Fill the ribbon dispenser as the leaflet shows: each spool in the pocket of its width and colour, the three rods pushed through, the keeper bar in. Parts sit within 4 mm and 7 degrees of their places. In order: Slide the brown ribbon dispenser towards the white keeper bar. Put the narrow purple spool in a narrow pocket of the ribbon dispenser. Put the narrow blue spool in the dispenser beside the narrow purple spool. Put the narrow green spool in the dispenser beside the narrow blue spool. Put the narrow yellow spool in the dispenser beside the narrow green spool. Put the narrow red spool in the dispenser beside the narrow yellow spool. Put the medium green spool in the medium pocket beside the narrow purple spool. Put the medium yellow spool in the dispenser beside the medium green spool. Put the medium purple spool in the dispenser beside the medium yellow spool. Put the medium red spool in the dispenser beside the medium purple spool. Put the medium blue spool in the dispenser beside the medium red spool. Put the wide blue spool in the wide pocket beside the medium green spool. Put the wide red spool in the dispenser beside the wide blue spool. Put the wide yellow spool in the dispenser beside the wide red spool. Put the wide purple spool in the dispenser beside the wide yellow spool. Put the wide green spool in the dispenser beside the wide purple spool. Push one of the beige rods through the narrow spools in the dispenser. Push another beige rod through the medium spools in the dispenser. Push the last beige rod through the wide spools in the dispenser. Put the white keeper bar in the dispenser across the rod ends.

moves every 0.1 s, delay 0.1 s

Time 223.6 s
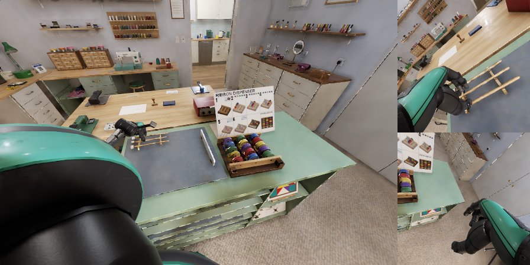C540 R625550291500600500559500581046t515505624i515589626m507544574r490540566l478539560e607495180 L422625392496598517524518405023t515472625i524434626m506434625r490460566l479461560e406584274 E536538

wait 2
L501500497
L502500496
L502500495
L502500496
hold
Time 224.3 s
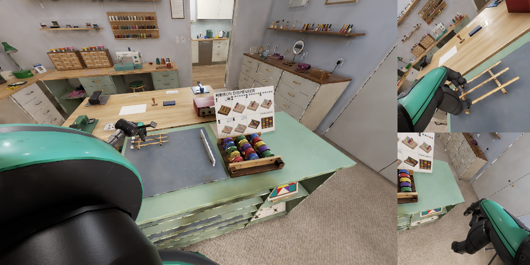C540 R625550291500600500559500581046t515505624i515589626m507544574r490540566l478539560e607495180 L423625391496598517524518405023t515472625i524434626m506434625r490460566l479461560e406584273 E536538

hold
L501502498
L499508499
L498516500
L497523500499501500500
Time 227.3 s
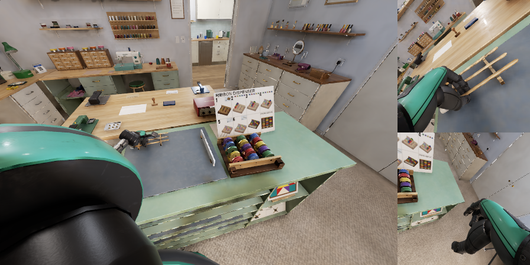C540 R625550291500600500559500581046t515505624i515589626m507544574r490540566l478539560e607495180 L420640393496598517523517404004t515463625i524444626m506444625r490459562l479460556e409587274 E536538

L502480497
L509470493499499498500
L519467486497497497500
L534473478494494495500
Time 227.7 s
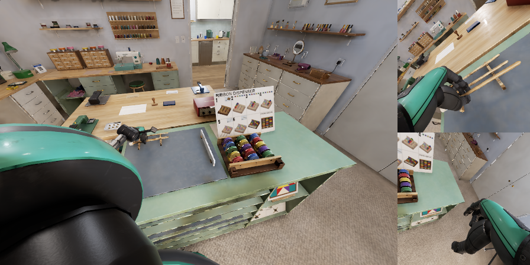C540 R626551291500600500559500581046t515505624i515589626m507544574r490540566l478539560e608495180 L424629391497599515526516405004t515463625i524445626m506443626r490459560l479460555e407585273 E536538

L547482471492492493500e508504514
L553488468491491492500e511506516
L554490467491491492500e514507518
L554491466490491492500e517509520
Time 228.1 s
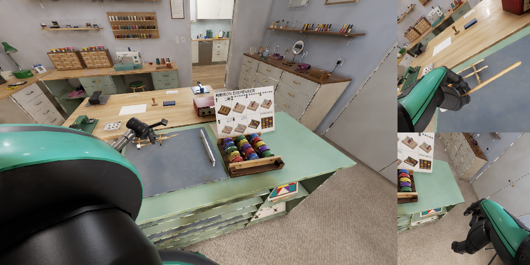C540 R625551291500600500559500581046t515505624i515589626m507544574r490540566l478539560e607495180 L444623378507600505539502408004t515463625i524445626m506443626r490459560l479460555e410588275 E536538

L555492466489490491500e521511522
L555493467488489490500e525513523
L555494467488488490500e529513522
L554496466487487489500e533515520
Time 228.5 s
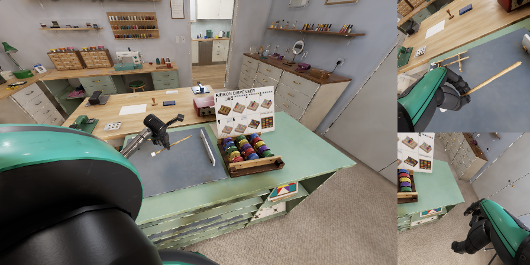C540 R625550291500600500559500581046t515505624i515589626m507544574r490540566l478539560e607495180 L466620364520598492552482417004t515463625i524445626m506443626r490459560l479460555e419594280 E536538

L554497466486486488500e538516517
L554499466485485487500e542517513
L555499466485485487500e544516509
L555500466485485487500e533509510
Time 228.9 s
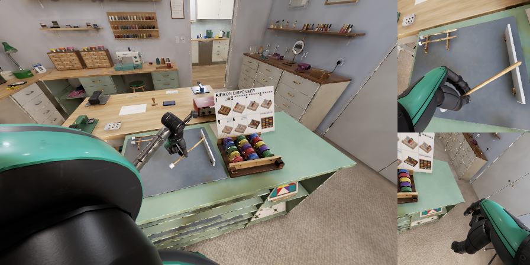C540 R625550291500600500559500581046t515505624i515589626m507544574r490540566l478539560e607495180 L488619350541589480563457435004t515463625i524445626m506443626r490459560l479460555e435601282 E536538

L554501466485484487500e516500514
L551502467485484487500e510498513
L548502468485485487500e515502506
L542502472487487488500m500503499e513502503
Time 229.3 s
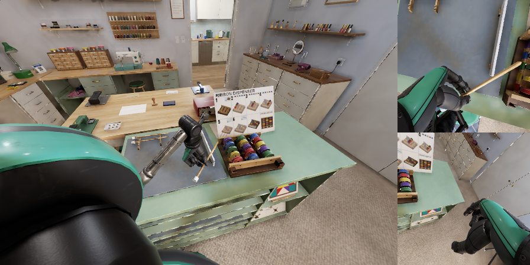C540 R625550291500600500559500581046t515505624i515589626m507544574r490540566l478539560e607495180 L510619336561575475565434462004t515463625i524445626m506443626r490459560l479460555e442603284 E536538

L534502477490489490500e506500505
L524502483493492493500e501498506
L516502488495495496500e500498506
L509501494497498498500
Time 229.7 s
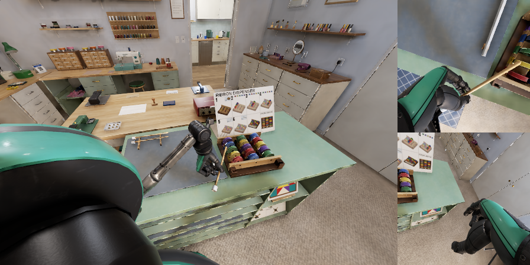C540 R625550291500600500559500581046t515505624i515589626m507544574r490540566l478539560e607495180 L521619329572565475561424478004t515463625i524445626m506444626r490459560l479460555e444603284 E536538

L503501497499499499500
hold
hold
hold
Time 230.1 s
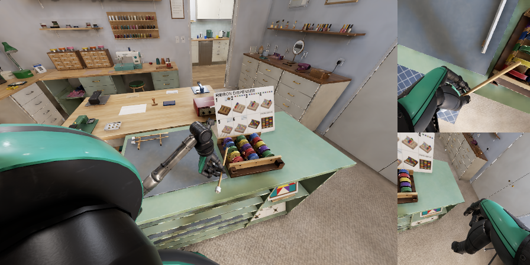C540 R625550291500600500559500581046t515505624i515589626m507544574r490540566l478539560e607495180 L522619329573564475561423479004t515463625i524445626m506444626r490459560l479460555e445603284 E536538

hold
hold
L500502498
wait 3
B501498502
B502491507
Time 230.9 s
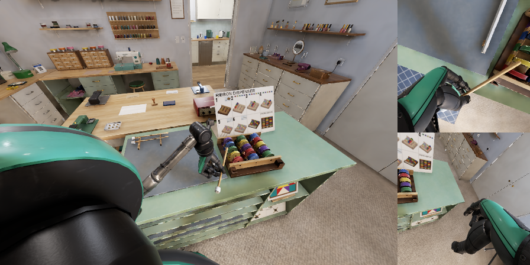C540 R625550291500600500559500581046t515505624i515589626m507544574r490540566l478539560e608495180 L522619329573564475561423479004t515463625i524445626m506444626r490459560l479460555e445603283 E536538

B504481515
B506472523
L505500496 B508463531
B510454538
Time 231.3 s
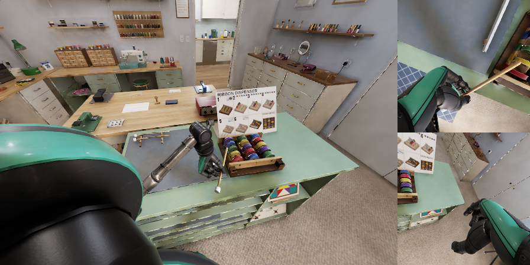C540 R626550291500600500559500581046t515505624i515589626m507544574r490540566l478539560e611495180 L522619329573564475560423479004t515463625i524445626m506444626r490459560l479460555e447603281 E536538

B513447544
B515442549
B516438553
B516435555
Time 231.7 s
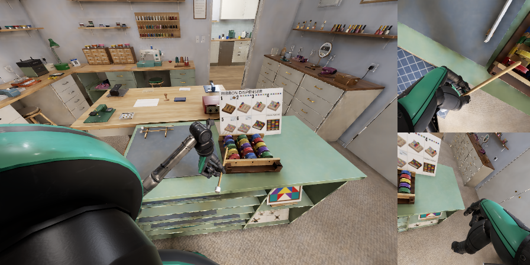C540 R626550291500600500559500581046t515505624i515589626m507544574r490540566l478539560e612495181 L522619329573564475560423479004t515463625i524445626m506444626r490459560l479460555e447603281 E536538

B517434556
B517433556
B517435555
B515438553
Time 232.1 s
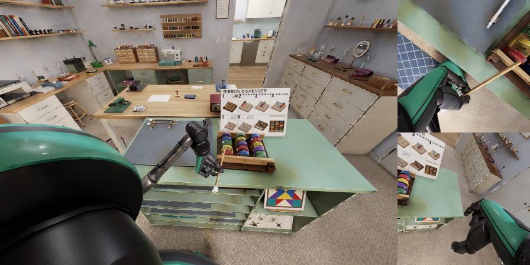C540 R620552291498600500559501581046t515505624i515589626m507544574r490540566l478539560e599492183 L515619330572565475562424479004t515463625i524445626m506444626r490459560l479460555e433603282 E536538

B514444549
B512450543
B511456536
B508463530
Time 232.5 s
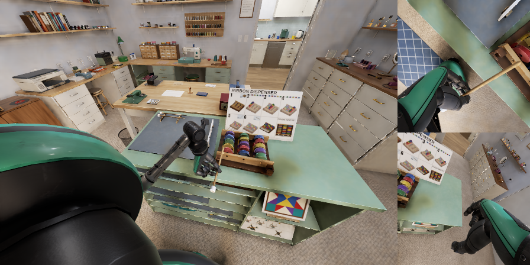C540 R619550291500600500559500581046t515505624i515589626m507544574r490540566l478539560e602492181 L516619330573564475561423479004t515463625i524445626m506444626r490459560l479460555e436603281 E536538

B506472523
R493498499 B504482514
B502493506
hold
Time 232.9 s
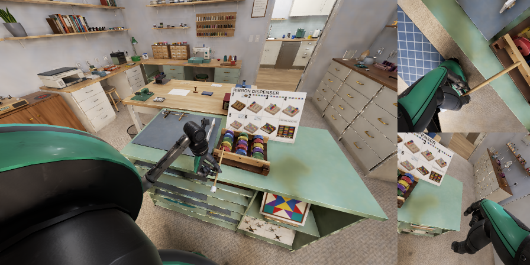C540 R619550291499600500559500581046t515505624i515589626m507544574r490540566l478539560e598492181 L515619330572565475561424479004t515463625i524445626m506444626r490459560l479460555e433603283 E536538

R497500498
hold
hold
R500502497 L502505497500501500500e508497513
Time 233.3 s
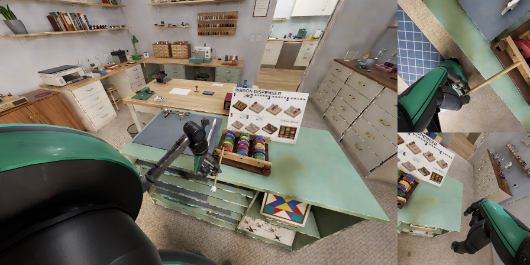C540 R619550291500600500559500581046t515505624i515589626m507544574r490540566l478539560e599492181 L516619330573564475561423479004t515463625i524445626m506444626r490459560l479460555e435603283 E536538

R498501498 L502511497e505496514
L501514497500502500500e505496514
L501512497e506496514
L501507498
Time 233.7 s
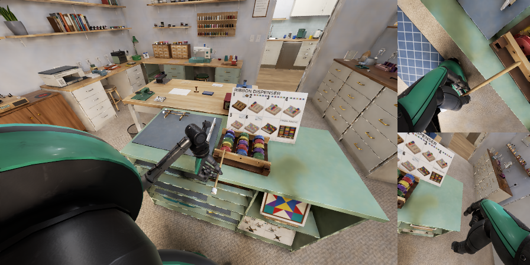C540 R619550291500600500559500581046t515505624i515589626m507544574r490540566l478539560e599492181 L517623329572564473560423478004t515463625i524445626m506444626r490459560l479460555e432601284 E536538

hold
hold
hold
hold
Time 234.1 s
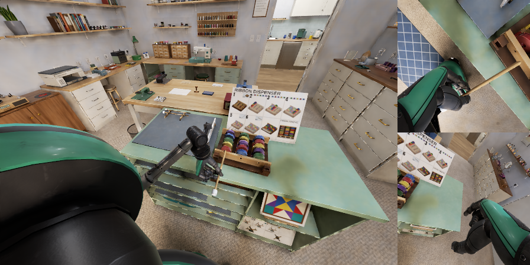C540 R619550291500600500559500581046t515505624i515589626m507544574r490540566l478539560e599492181 L517624329572564473560423478004t515463625i524445626m506444626r490459560l479460555e431601284 E536538

hold
L497501499
L496501499
hold
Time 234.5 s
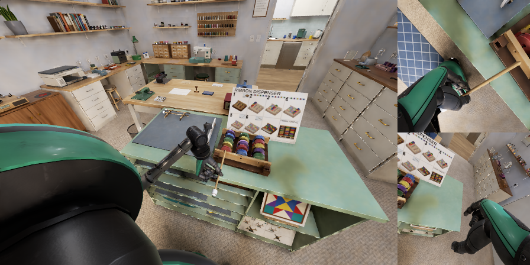C540 R619550291500600500559500581046t515505624i515589626m507544574r490540566l478539560e599492181 L517624329572564473560423478004t515463625i524445626m506444626r490459560l479460555e431601284 E536538

L498501499
hold
hold
L498509501499500501500e507496516
L498518502497500501500e504493519
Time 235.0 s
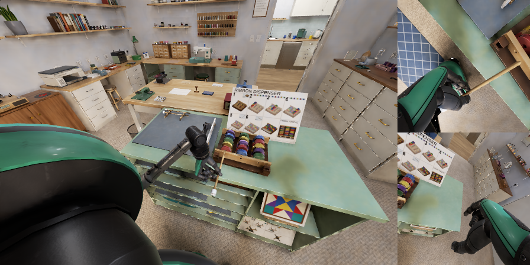C540 R619550291500600500559500581046t515505624i515589626m507544574r490540566l478539560e599492181 L517625329571565473561424478004t515463625i524445626m506444626r490459560l479460555e430600285 E536538

L497525504496499501500e508495517
R499500497 L497529505496499501500
L498528504496500501500
L499524501497500501500
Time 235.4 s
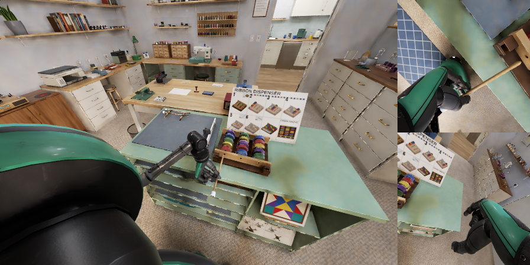C540 R619550291500600500559500581046t515505624i515589626m507544574r490540566l478539560e599492181 L516636332571564469562423483004t515463625i524445626m506444626r490459560l479460555e429600286 E536538

L499517500
L498512499
L498507499
L498503498
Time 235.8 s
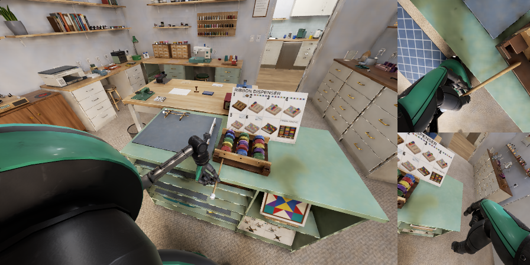C540 R619550291500600500559500581046t515505624i515589626m507544574r490540566l478539560e599492181 L516641332570564469563424484004t515463625i524445626m506444626r490459560l479460555e430600286 E536538

hold
hold
L499503499
L499504499
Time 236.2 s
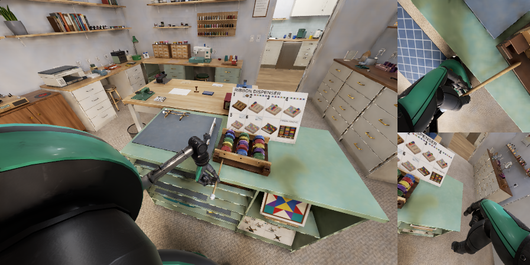C540 R619550291500600500559500581046t515505624i515589626m507544574r490540566l478539560e599492181 L516641332570564469563424484004t515463625i524445626m506444626r490459560l479460555e430600286 E536538

hold
L498502499
hold
hold
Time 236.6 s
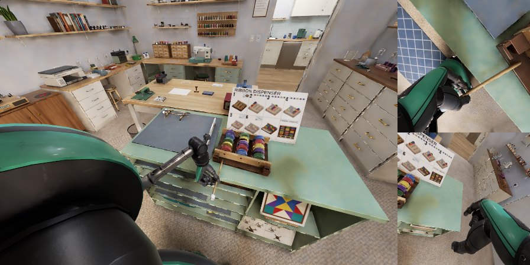C540 R619550291500600500559500581046t515505624i515589626m507544574r490540566l478539560e599492181 L516642332570564469563424484004t515463625i524445626m506444626r490459560l479460555e430600286 E536538

L499503498
L499504498
hold
L499502499
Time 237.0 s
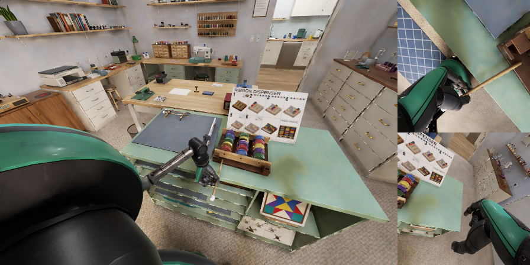C540 R619550291500600500559500581046t515505624i515589626m507544574r490540566l478539560e599492181 L516643332570564469563424484004t515463625i524445626m506443626r490459560l479460555e430600285 E536538

hold
hold
L499493500
L500486501
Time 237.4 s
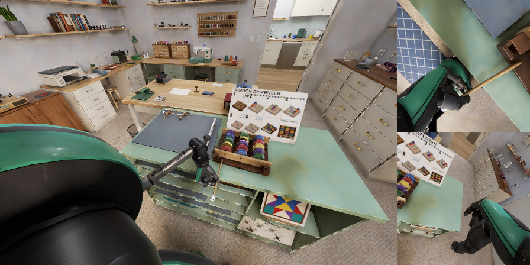C540 R619550291500600500559500581046t515505624i515589626m507544574r490540566l478539560e599492181 L516642332570564469563424484004t515463625i524445626m506444626r490459560l479460555e430600286 E536538

L500483502500501500500
L500485501
L500491500
L499498499
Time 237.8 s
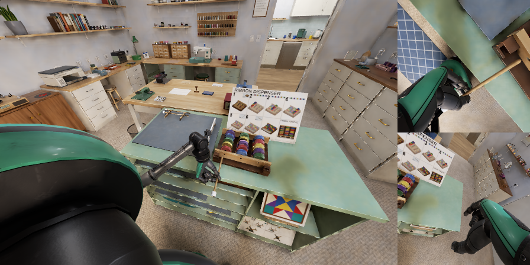C540 R619550291500600500559500581046t515505624i515589626m507544574r490540566l478539560e599492181 L517636333570564468563424483004t515463625i524445626m506444626r490459560l479460555e431600288 E536538

hold
hold
L498501500499503500500
L498500501499505501500
hold
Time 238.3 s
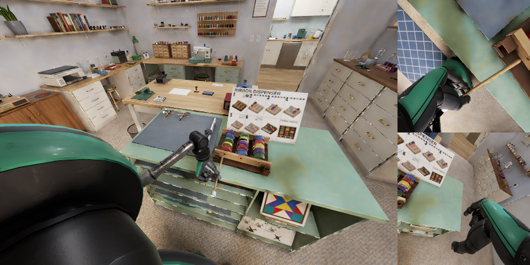C540 R619550291500600500559500581046t515505624i515589626m507544574r490540566l478539560e599492181 L517636333568564465562424482004t515463625i524445626m506444626r490459560l479460555e432599289 E536538

L499501499500501500500
hold
hold
hold
hold
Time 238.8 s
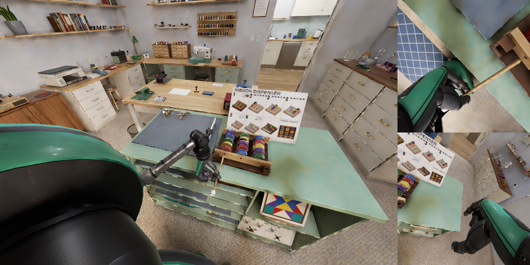C540 R619550291500600500559500581046t515505624i515589626m507544574r490540566l478539560e599492181 L517636334568564464562424481004t515463625i524445626m506444626r490459560l479460555e432599290 E536538

L500501501499500500500
L501501504
L501501505500501500500
L501500505
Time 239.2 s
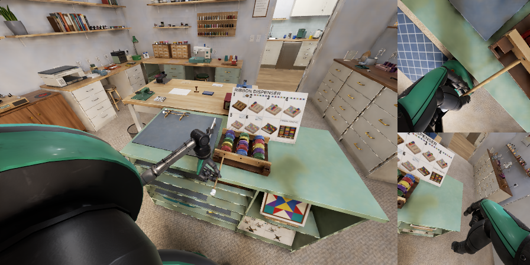C540 R619550291500600500559500581046t515505624i515589626m507544574r490540566l478539560e599492181 L517636335567564463562424482004t515463625i524445626m506444626r490459560l479460555e433599291 E536538

L501501505500500500500
L501501504
L500501502
hold
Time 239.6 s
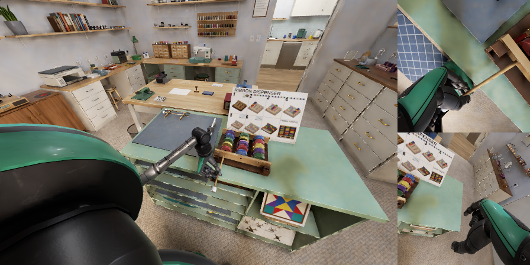C540 R619550291500600500559500581046t515505624i515589626m507544574r490540566l478539560e599492181 L518636337567564463562424482004t515463625i524445626m506444626r490459560l479460555e435598292 E536538

hold
L501499504502500504500
L505499510504500509500
L508498516506499513500
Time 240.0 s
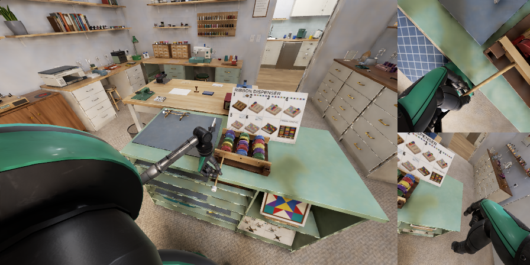C540 R619550291500600500559500581046t515505624i515589626m507544574r490540566l478539560e599492181 L519636340563569465567428479004t515463625i524445626m506444626r490459560l479460555e438598295 E536538

L509498518506499516500
L510498519507500517500
L510498519507500517500
L510498519507500517500
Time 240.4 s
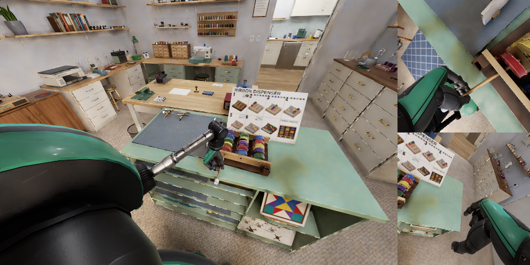C540 R619550291500600500559500581046t515505624i515589626m507544574r490540566l478539560e599492181 L523636348545585472582448474004t515463625i524445626m506444626r490459560l479460555e450593304 E536538

L510498519507500518500
L510499518507500518500
L509499517506500516500
L507499514505500513500e545472514
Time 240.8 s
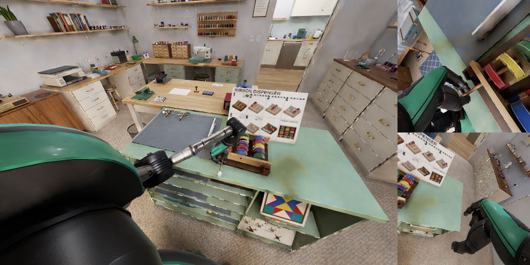C540 R619550291500600500559500581046t515505624i515589626m507544574r490540566l478539560e599492181 L527635357522596480592473470004t515463625i524445626m506444626r490459560l479460555e465586310 E536538

L505499510504500510500e540473511
L502498505503499505500
hold
hold
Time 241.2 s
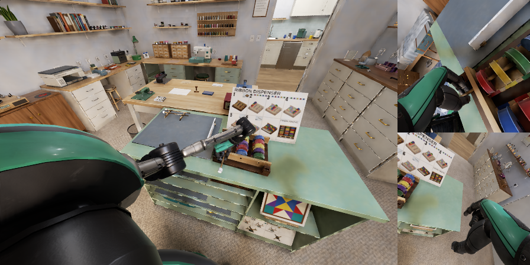C540 R619550291500600500559500581046t515505624i515589626m507544574r490540566l478539560e599492181 L528635361512598484594483470004t515463625i524445626m506443626r490459560l479460555e471582313 E536538

Lt501496499i500503499
Lt500499500i500501500m500501500
Lt500501500i500499500m500499500
Lt500501500i499499500m500499500
Lt500502500i499498500m500498500
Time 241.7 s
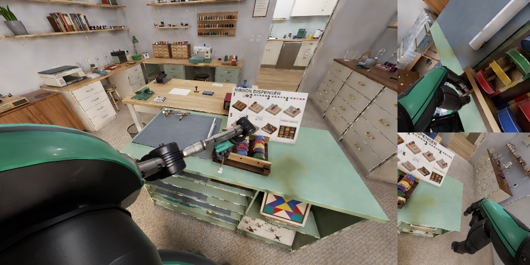C540 R619550291500600500559500581046t515505624i515589626m507544574r490540566l478539560e599492181 L528635361513598484594483470006t514464625i524443627m506442626r490459560l479460555e471582313 E536538

Lt500503500i500498500m500498500
Lt500504499i500494499m500496499r500500501l500500501
Li500496499m500497499r500500502l500500502
Lt501501499m500499499r500501503l500501503
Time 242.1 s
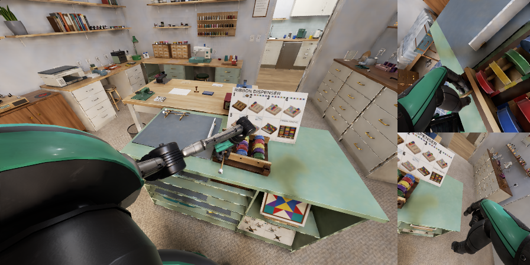C540 R619550291500600500559500581046t515505624i515589626m507544574r490540566l478539560e599492181 L528635361513598484594483470013t514467624i524440626m506439626r490459561l478460555e471582313 E536538

Lt501500500i500500499r500501503
L497500497i500501500r500500502l501501503
L496494495r500500502e509482511
L493488490501500499500e497477518
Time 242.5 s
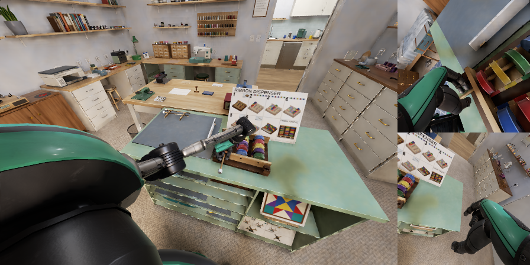C540 R619550291500600500559500581046t515505624i515589626m507544574r490540566l478539560e599492181 L528635360513598484594483470014t515468624i524439625m506439625r490460564l479461559e469581314 E536538

L487488481500500495500r500500502e483487514
L483493471499500490500e474503503
L482498464499500486500e467512495
L482500462499500484500e464512490
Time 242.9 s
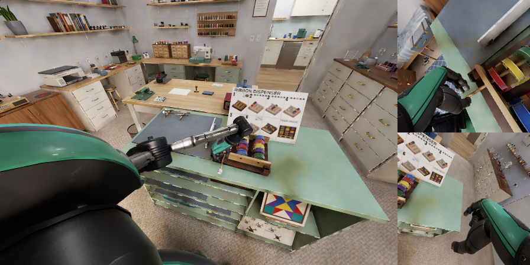C540 R619550291500600500559500581046t515505624i515589626m507544574r490540566l478539560e599492181 L524630352522596485592474469014t515468624i524439626m506439625r491460566l479461560e453581316 E536538

L482502462498500483500
L483503464498500484500
L489507471499500488500
L495509480499501493500
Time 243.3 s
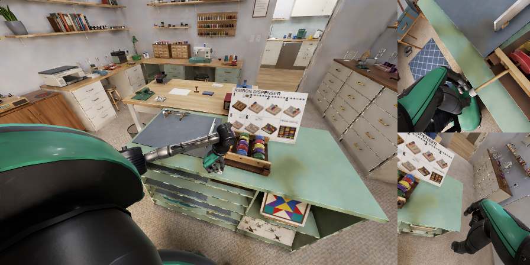C540 R619550291500600500559500581046t515505624i515589626m507544574r490540566l478539560e599492181 L518631337543589484583454469014t515468624i524439626m506439625r490460566l479461560e434585310 E536538

L501511489
L504511495500500499500
L503508497
hold
